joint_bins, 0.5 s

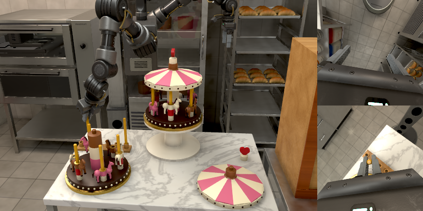R joints 22 133 -122 118 -27 22 106, -184 -546 157, -36 36 -86, 71 70 0, 11. L joints 131 -10 -115 70 -75 48 168, 527 -26 363, 0 0 -100, 0 100 0, 110. Torso joints 825. Base. Camera 137 -1786 755, 0 92 -40, 100 -1 -2

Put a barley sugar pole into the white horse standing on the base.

95 156 147 100 119 188 98 21 128 126 127 126 128 129 128 255 128 128 128 128
